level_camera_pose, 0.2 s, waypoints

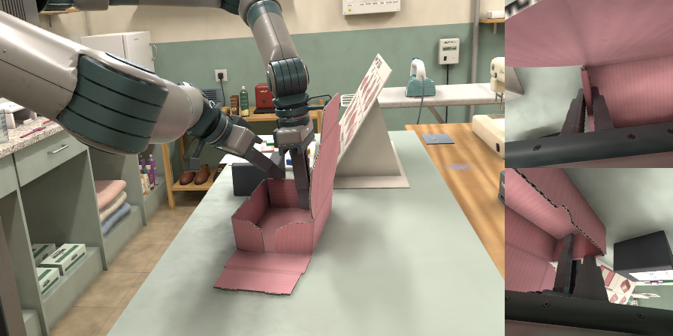R 27 324 1030, 61 66 44, -57 -1 82, 0. L 86 387 1020, 10 99 -3, -30 0 -95, 13. Base. Camera 406, -2 29 96, 100 7 0
R507581508561566544443499582000 L522597505510599497470500405013 B500500500

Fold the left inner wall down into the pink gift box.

R507585507560568542443500582000
